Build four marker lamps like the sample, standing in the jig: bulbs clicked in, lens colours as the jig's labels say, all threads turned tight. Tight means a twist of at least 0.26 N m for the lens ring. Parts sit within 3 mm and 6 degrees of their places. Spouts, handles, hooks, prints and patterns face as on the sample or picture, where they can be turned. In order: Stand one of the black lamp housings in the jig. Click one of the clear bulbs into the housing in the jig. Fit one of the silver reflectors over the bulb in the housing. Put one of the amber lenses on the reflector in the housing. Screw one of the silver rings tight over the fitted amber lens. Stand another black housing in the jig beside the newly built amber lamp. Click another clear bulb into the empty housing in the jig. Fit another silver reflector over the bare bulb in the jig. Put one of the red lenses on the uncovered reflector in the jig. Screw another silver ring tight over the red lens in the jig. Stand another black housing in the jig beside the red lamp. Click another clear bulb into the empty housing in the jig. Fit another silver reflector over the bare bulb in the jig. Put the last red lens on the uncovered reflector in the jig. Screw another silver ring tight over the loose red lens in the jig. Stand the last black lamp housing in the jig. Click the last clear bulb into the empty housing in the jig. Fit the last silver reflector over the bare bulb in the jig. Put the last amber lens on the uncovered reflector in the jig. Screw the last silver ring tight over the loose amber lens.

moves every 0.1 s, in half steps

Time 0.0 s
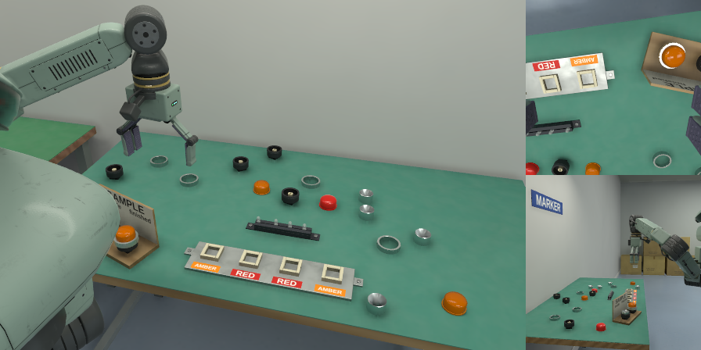C532 R451609440500600500408500539120e372584415

hold
R500494500
R500480500e500482500
R500464500e500464500
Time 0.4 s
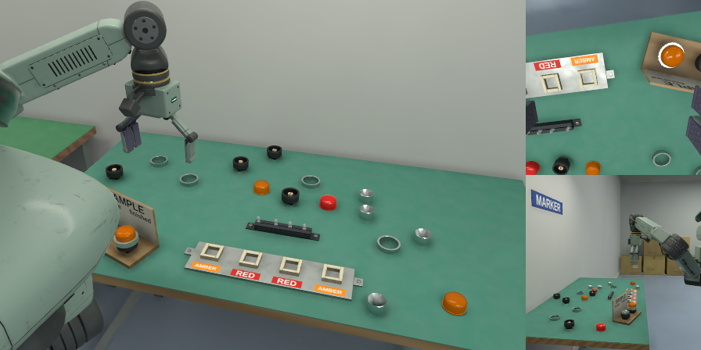C532 R451606440500600500408500539120e372583415

R500452500e500452500
R500454500e500454500
R500460500e500456500
R500476500e497472501
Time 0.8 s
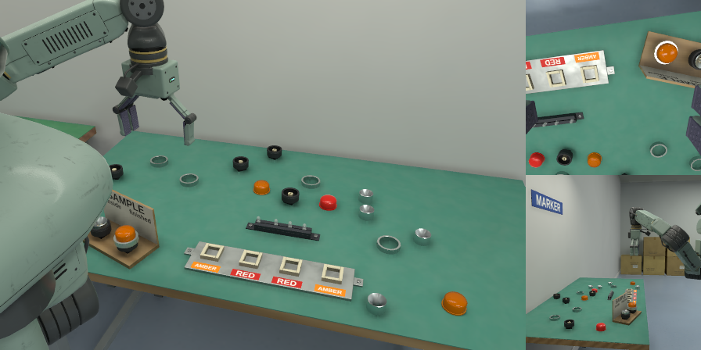C532 R451597440500600500408500539120e372573415

hold
hold
hold
hold
hold
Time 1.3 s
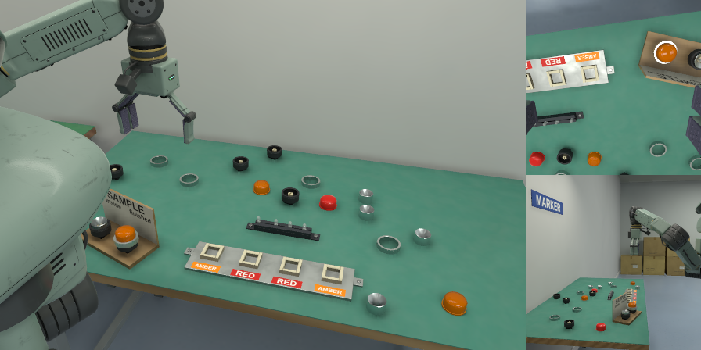C532 R451597440500600500408500539120e372572415

B504502497
B516507490
B531514481
B544519473
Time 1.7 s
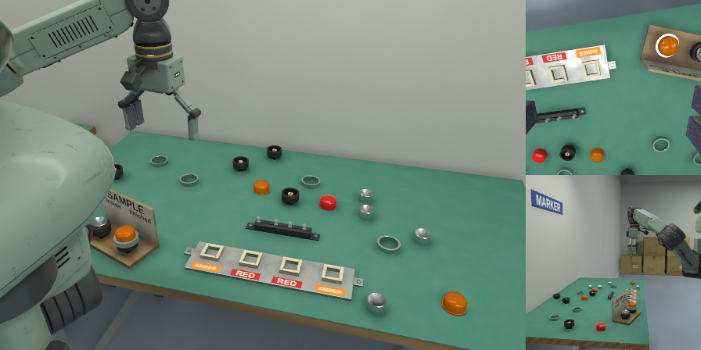C532 R454596444500600501409500541120e375572422

B551522468
B550521469
B542518474
B528512482
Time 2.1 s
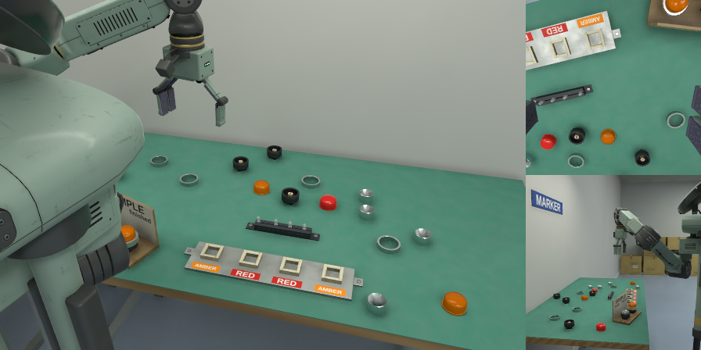C532 R466597462500600500413500549120e385572445

B512505491
hold
hold
hold
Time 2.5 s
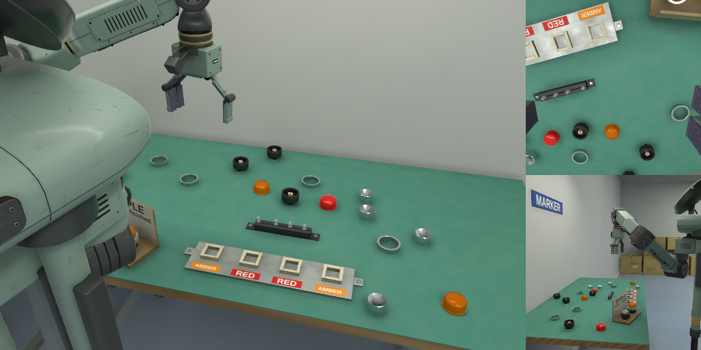C532 R469597464500600500414500550120e387572449

hold
hold
hold
R486512514500496500460
R468526530500492500460
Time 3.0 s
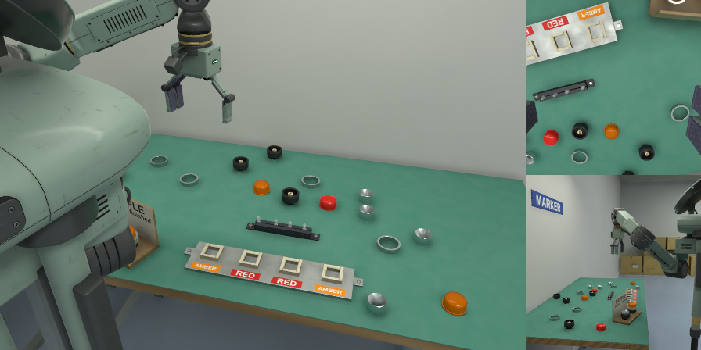C532 R468598464500600500413500550120e386572449

R448540547500486500460
R437546558500484500460
R432550563500482500460e452538484
R432554565500482500461e456536481
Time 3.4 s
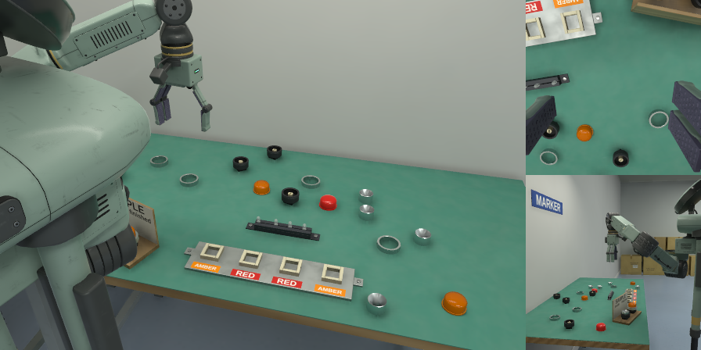C532 R456607475500600500408500540092e378580447

R429554566502482501500e458520471
R429554566502482501500e462508467
R429552566502480501500e467510471
R430552564500482500500e472524484
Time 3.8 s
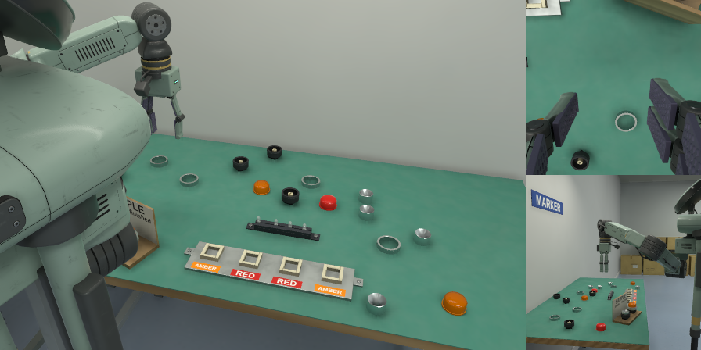C532 R442618489500600500404500528062e370584441

R429554566500482500500
R430554564502482501500
R429554566502480501500
R429554566502480501500
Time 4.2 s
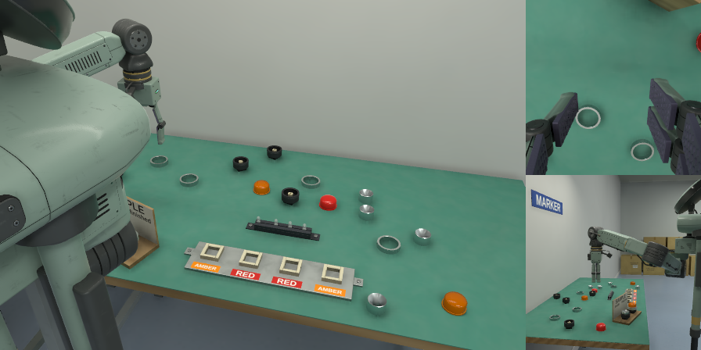C532 R427629502500600500401501515062e365591440

R431552566502482501500
R431554566502482501500
R432552565502482501500
R432554565502482501500
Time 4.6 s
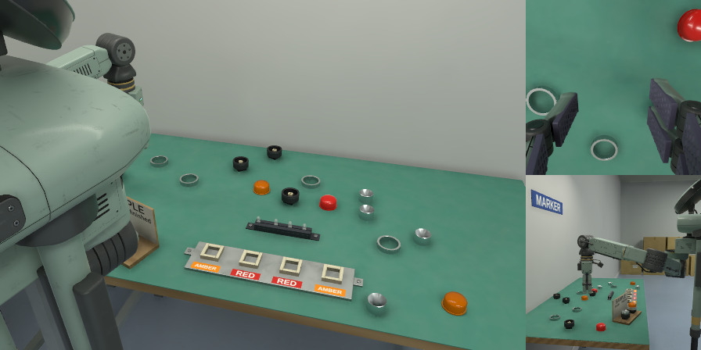C532 R413640515501600500400501502062e364597441

R429554566502482501500
R431554566502482501500
R434554565502482501500
R438554559501482503500
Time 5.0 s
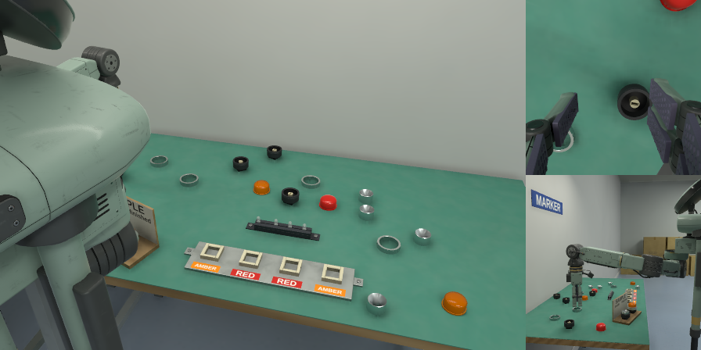C532 R398651528501600500401501489062e366603445

R455548544502488501500
R472538530502494501500
R489522515502498501500
hold
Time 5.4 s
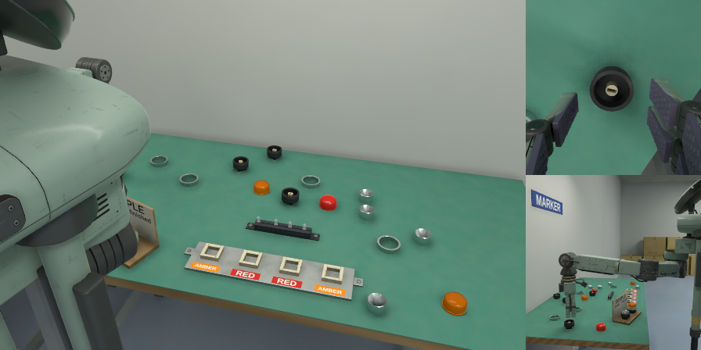C532 R391659535500600500401500483062e368607448

hold
R500498500
R500504500
R501528503
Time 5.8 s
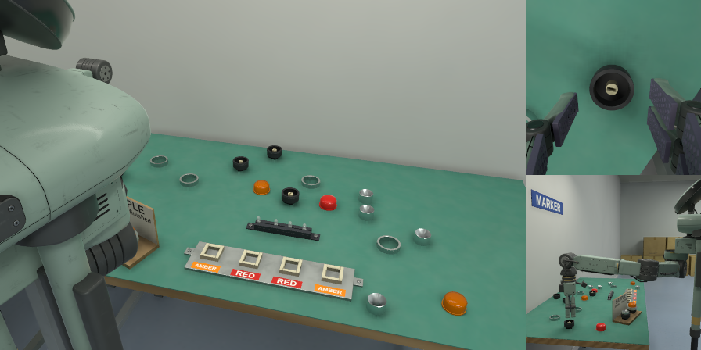C532 R391660535500600500401500483062e368607448

R502554505
R502560505
R501546503
R501524498
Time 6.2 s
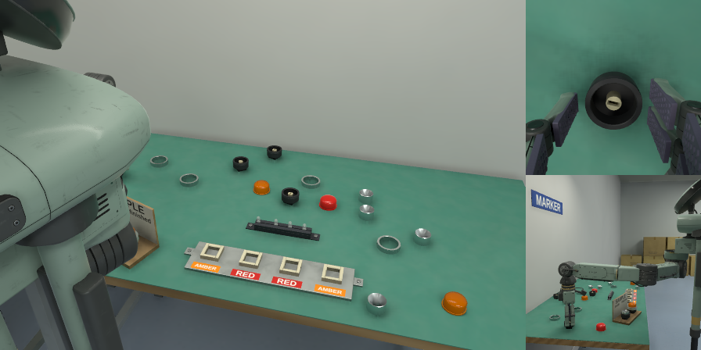C532 R392670536500600500401500483062e368612449

hold
hold
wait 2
R499500502500500500477
hold
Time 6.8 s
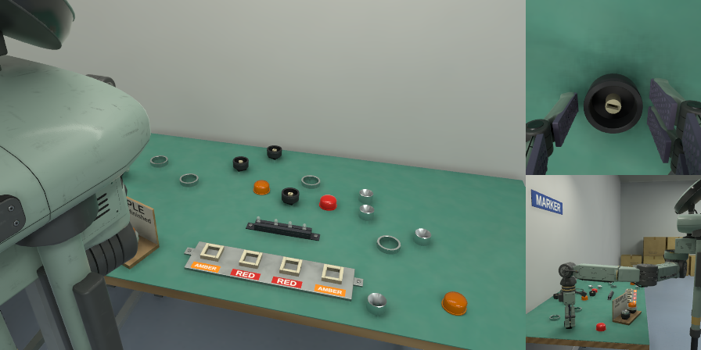C532 R392671536500600500401500483061e368613448

R500500500
hold
hold
hold
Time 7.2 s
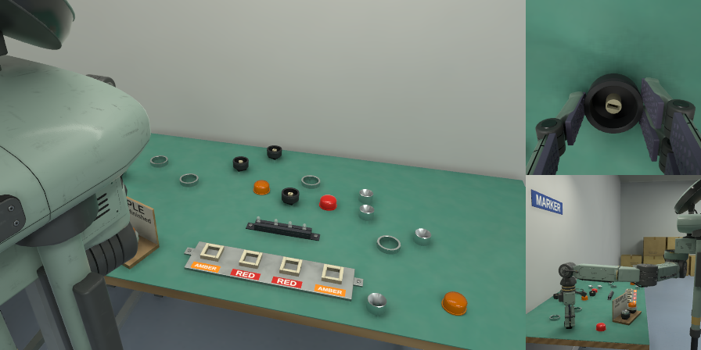C532 R392671536500600500401500483047e368613448

hold
hold
R500496500
R500478500
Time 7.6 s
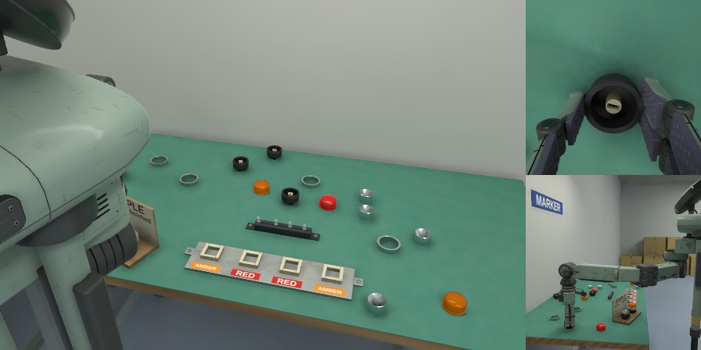C532 R392670536500600500401500483047e368613448

R504460495
R524456473
R548466448500504500500
R565480428
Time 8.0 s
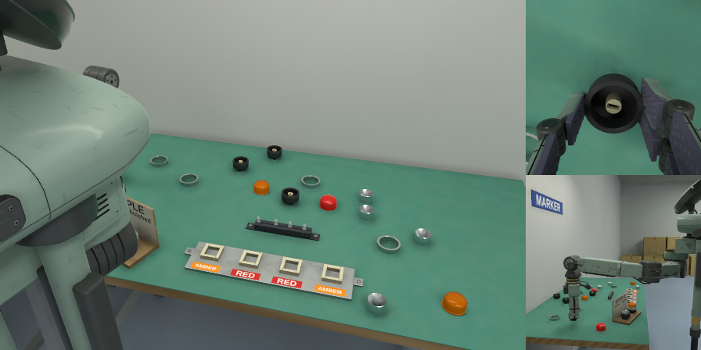C532 R398662529500600501401500485047e366609446

R573490418498506499500
R578498413
R579498414498506499500
R580500412498506499500
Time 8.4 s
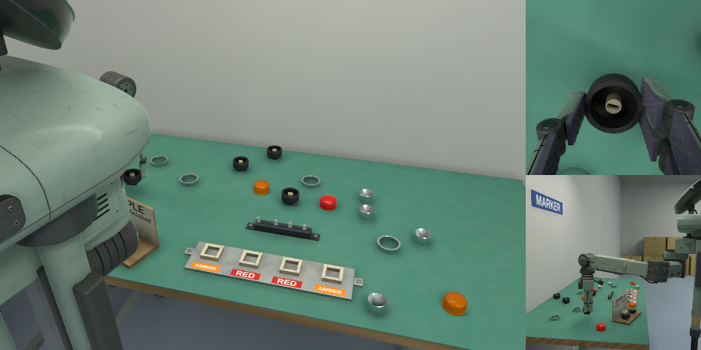C532 R413662512499600501401499488047e360607439

R579498414498506499500
R579498414
R580498412498504499500
R578500413498506499500
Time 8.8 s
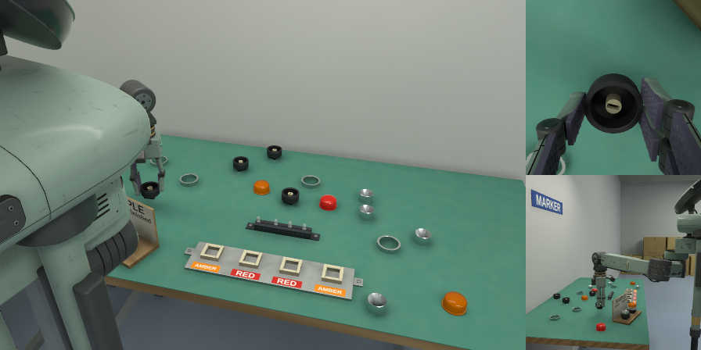C532 R429661494499600501400499491047e359606437

R578500413498506499500
R580498412499506497500
R580498412499506497500
R580498412498506499500
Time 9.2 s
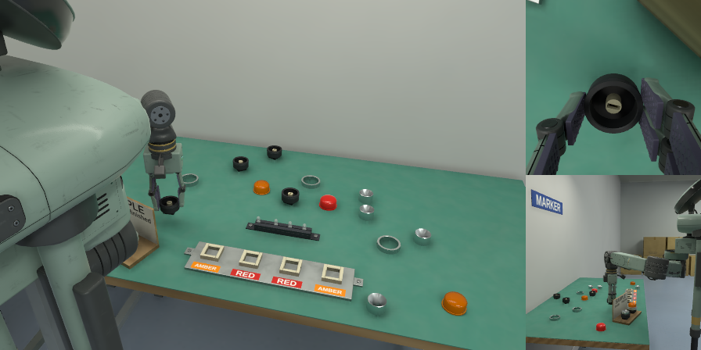C532 R445661477500600501400500495047e361604440

R579498414498504499500
R579498416498504499500
R579500414498506499500
R577502415498506499500
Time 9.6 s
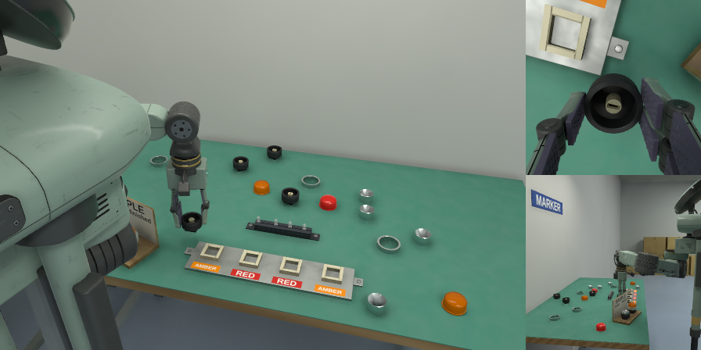C532 R461661459499600501400499499047e370601449

R572506422499504497500
R557516437499504497500
R537522457
R519518480
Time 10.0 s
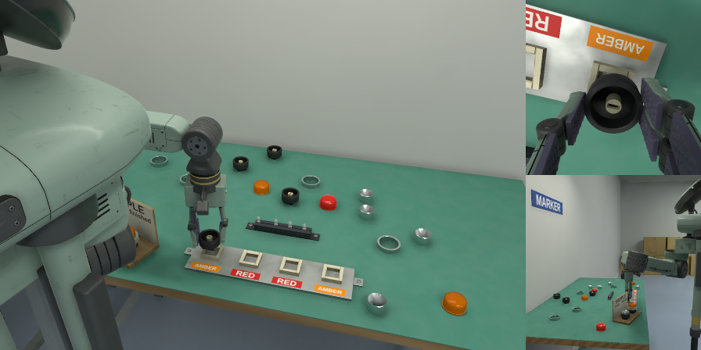C532 R471664448500600501400500501047e381599457

hold
hold
hold
R500504500
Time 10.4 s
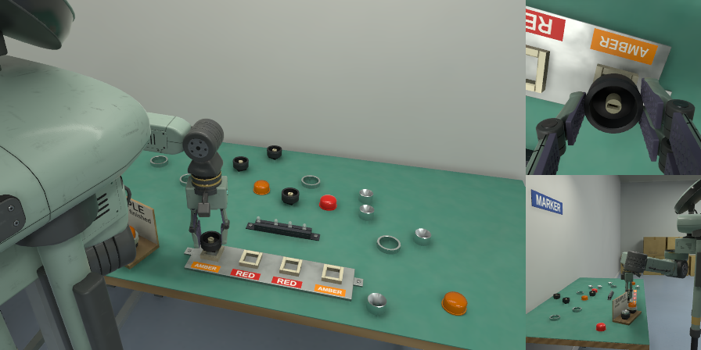C532 R471665448500600500400500501047e381600458

R502508501500502500500
R502510501
R500510500
R498514499
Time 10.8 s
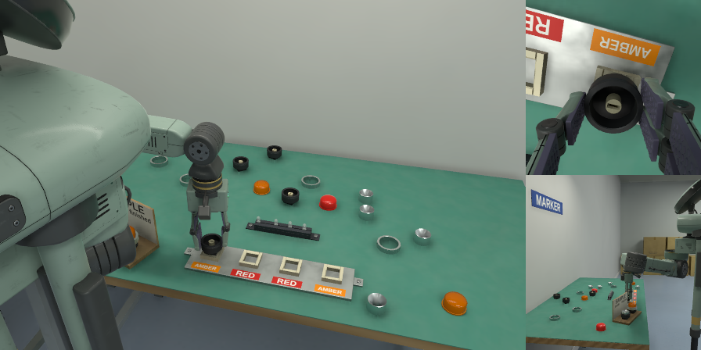C532 R472667448500600500400500502047e382601458

R500516500
R500512500
hold
hold
hold
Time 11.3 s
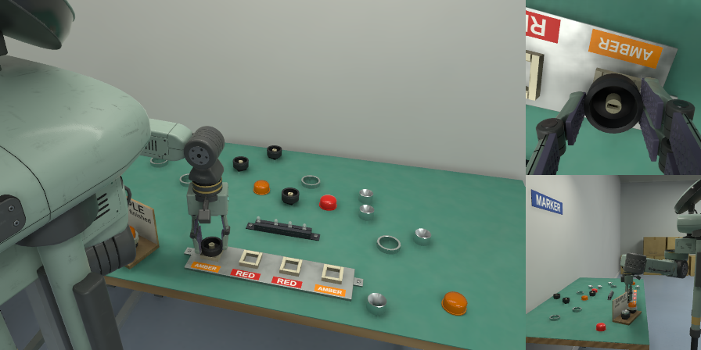C532 R472669448500600500400500502047e382602458

R500500500500500500513
hold
hold
hold
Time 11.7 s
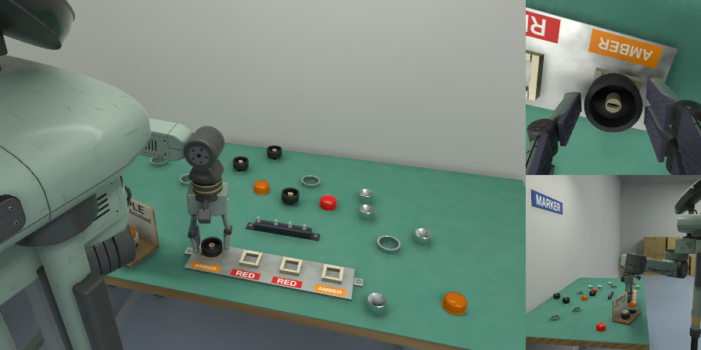C532 R472669448500600500400500501060e382602458

hold
hold
R500486500
R500464500
R505454504500480500500
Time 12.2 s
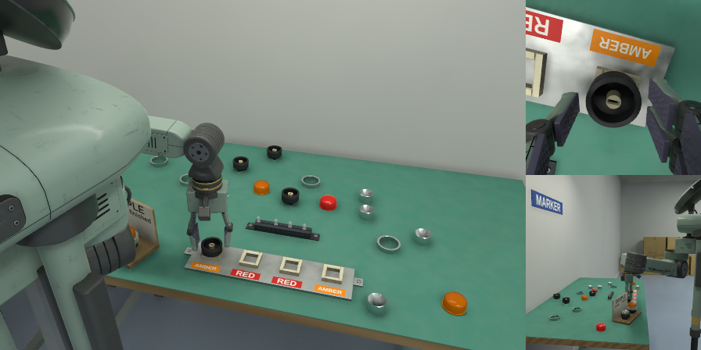C532 R472665448500600500400500501060e382600458

R514464512499442502500
R524476521499412502500
R530486526500404500500
R532490527500402500500
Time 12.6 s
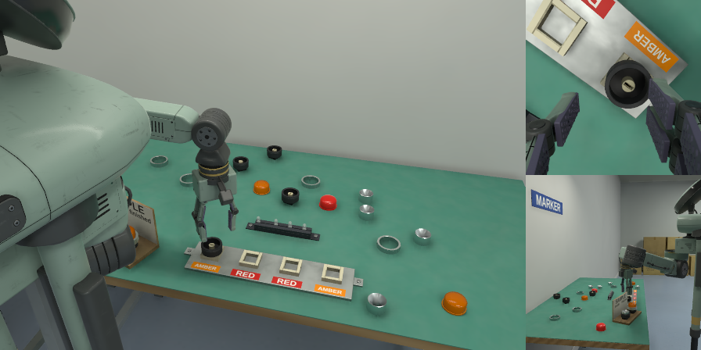C532 R476660451499600500412500453060e386593459

R533494529501400498500
R533494529500400500500e534472508
R532496527500404500500e532500516
R532496527500402500500e531500515
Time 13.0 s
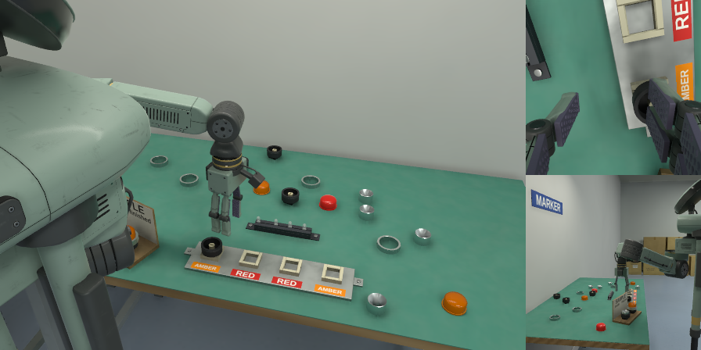C532 R483658457499600500463499407060e393588461

R532498527503402499500e528506516
R532496527503402499500e530510517
R532498527500404500500e529502514
R533498529500402500500e534484508
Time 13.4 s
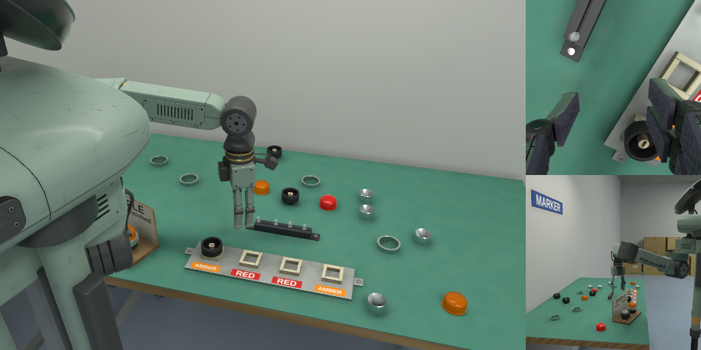C532 R489658462500600500531500405060e399589464

R531498528500402500500e530502512
R532498527503402499500e529510514
R532502527501402498500
R532506527500414500500
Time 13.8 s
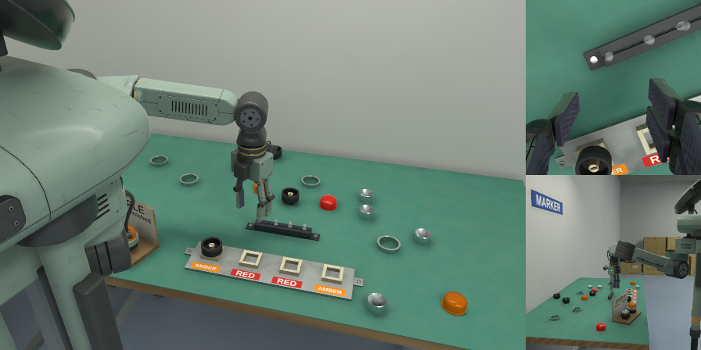C532 R496658468500600500584500446060e406589466

R530512526500438500500
R523514518502466501500
R511508509502484501500
R501502503501496498500
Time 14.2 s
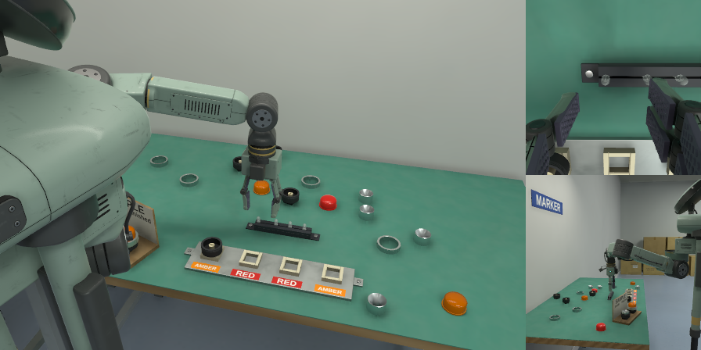C532 R500660472499600500597501474060e411587468

hold
R500500500
R497502501500502500461
R489504506
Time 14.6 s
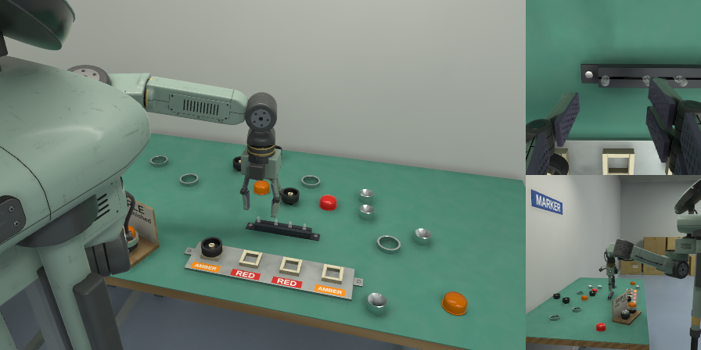C532 R500660472500600500597500474059e410587467

R485512509
R491518505
R497524501
R500528500
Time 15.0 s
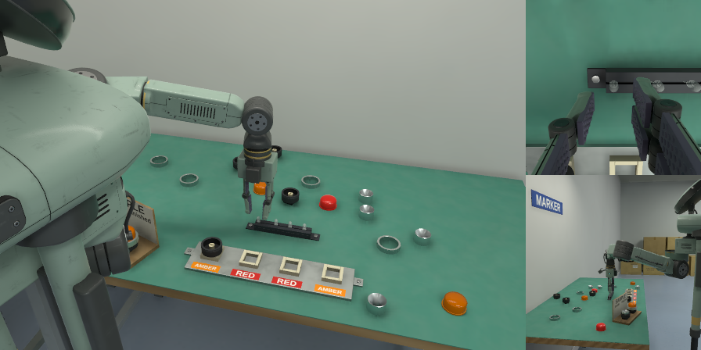C532 R498663473500600500596500474029e409589468

R500528500
R501524498
R500516500
R500508500
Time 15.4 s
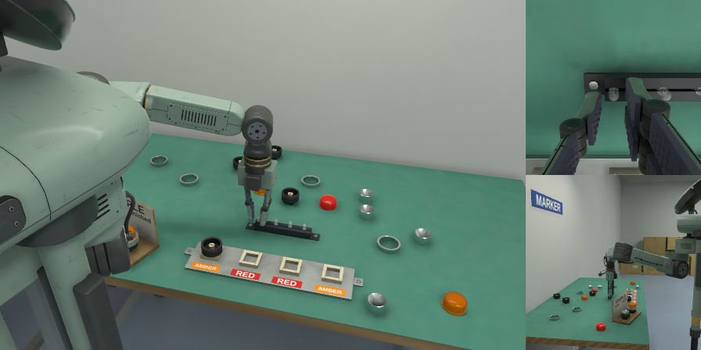C532 R498668473500600500596500474021e409591468

hold
hold
R500500500500500500479
hold
hold
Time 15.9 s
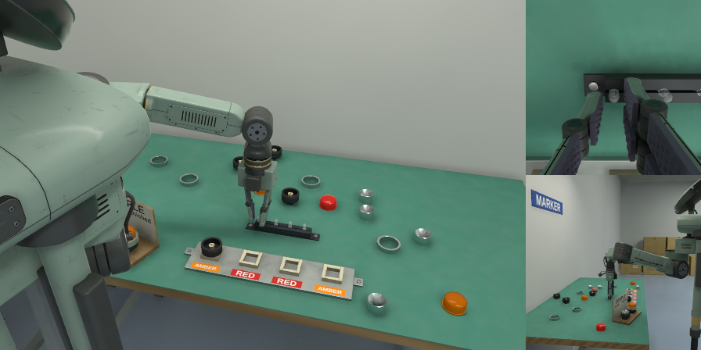C532 R498669473500600500596500474015e409591468

hold
hold
hold
hold
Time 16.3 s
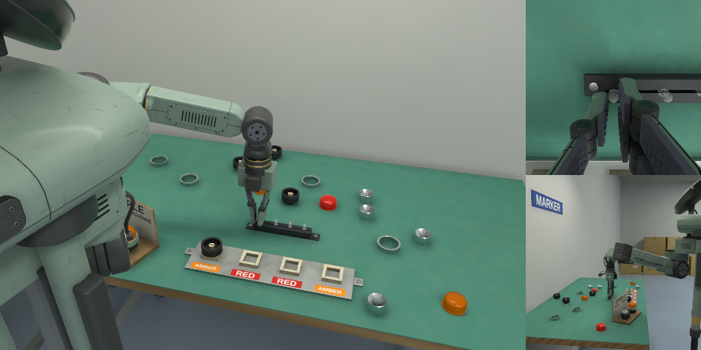C532 R498669473500600500596500474008e409591468

hold
R500494500
R500470500
R497446497
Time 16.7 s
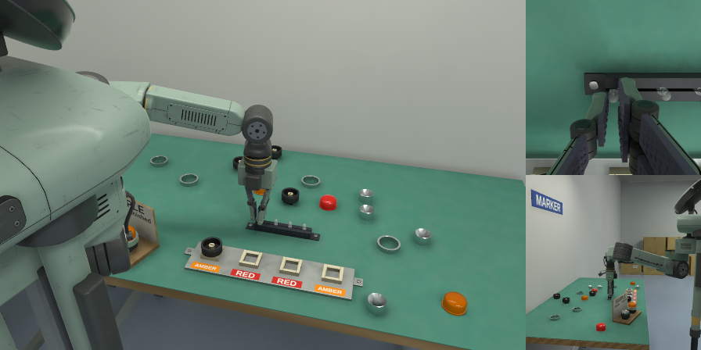C532 R498666473500600500596500474008e409590468

R480446481
R461464460e458500487
R443478444e441522486
R437488439e434520481
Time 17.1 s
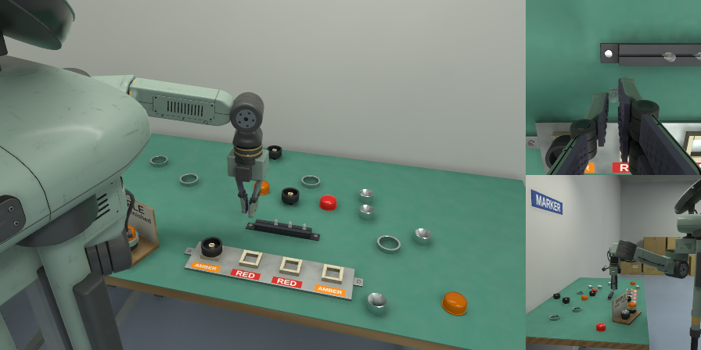C532 R491658466501600501596500474008e401589465

R434494435
R433498433
R433502433
R440506440
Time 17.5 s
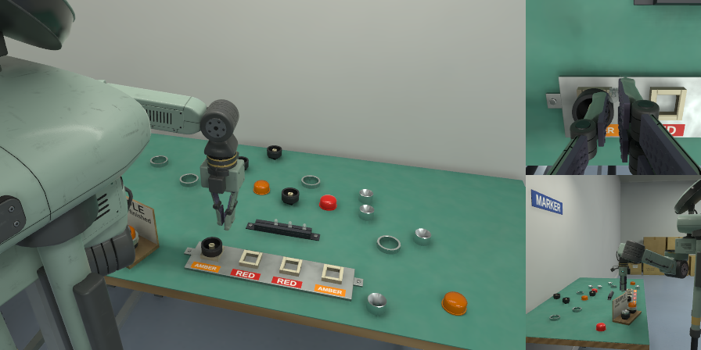C532 R478657453501600501596500474008e388589458

R456514455
R471522471
R486516486
hold
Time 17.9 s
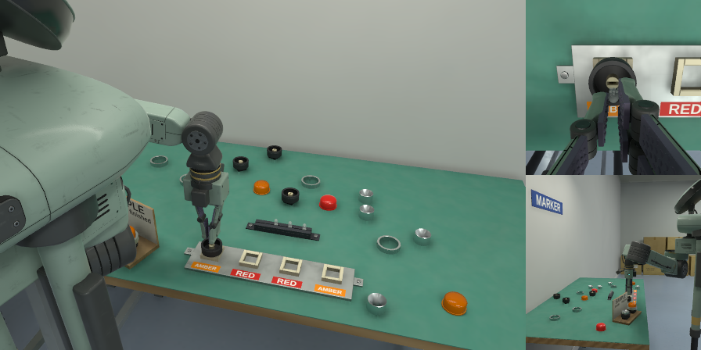C532 R471660446500600500596500474008e382590455

R500500500
hold
R499502502
R498508504
R500516504
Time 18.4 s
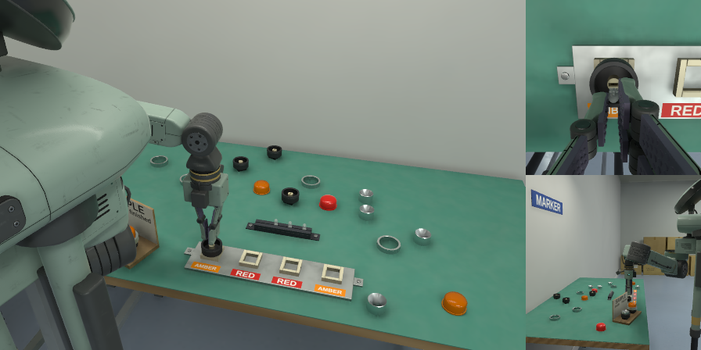C532 R471661446500600500596500474008e381590455

R501520503
R500518500
R500518500
R500522500
